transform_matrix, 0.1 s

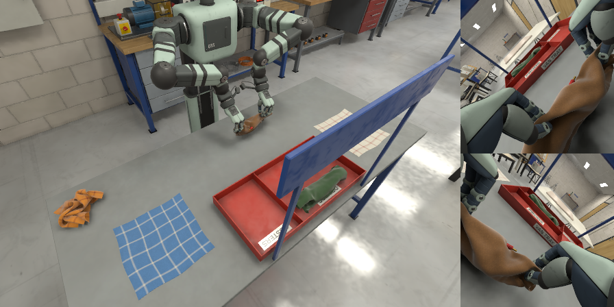R 428 -90 82, -1 11 -99, 100 0 -1, 0, tips 13 30 105, 18 42 106, 6 42 106, -11 38 102. L 419 59 85, 0 -12 -99, -100 0 0, 2, tips 14 -22 104, 17 -36 103, 4 -37 105, -10 -39 102. Base. Camera 1089 -581 770, -58 39 -72, 56 83 -1
right matrix: 0.000 1.000 -0.007 0.428 0.994 0.001 0.105 -0.090 0.105 -0.007 -0.994 0.082; gripper: 0.000; thumb: 0.013 0.030 0.105; index: 0.018 0.042 0.106; middle: 0.006 0.042 0.106; ring: -0.011 0.038 0.102
left matrix: 0.004 -1.000 0.003 0.419 -0.993 -0.004 -0.117 0.059 0.117 -0.002 -0.993 0.085; gripper: 0.002; thumb: 0.014 -0.022 0.104; index: 0.017 -0.036 0.103; middle: 0.004 -0.037 0.105; ring: -0.010 -0.039 0.102
base: 0.000 0.000 0.000

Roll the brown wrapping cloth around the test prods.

right matrix: 0.000 1.000 -0.006 0.428 0.994 0.000 0.107 -0.091 0.107 -0.006 -0.994 0.088; thumb: 0.016 0.057 0.093; index: 0.016 0.026 0.099; middle: 0.004 0.033 0.101; ring: -0.011 0.039 0.102
left matrix: 0.004 -1.000 0.001 0.418 -0.993 -0.004 -0.115 0.058 0.115 0.000 -0.993 0.093; gripper: 0.000; thumb: 0.014 -0.028 0.102; index: 0.017 -0.032 0.101; middle: 0.004 -0.036 0.104; ring: -0.010 -0.038 0.102
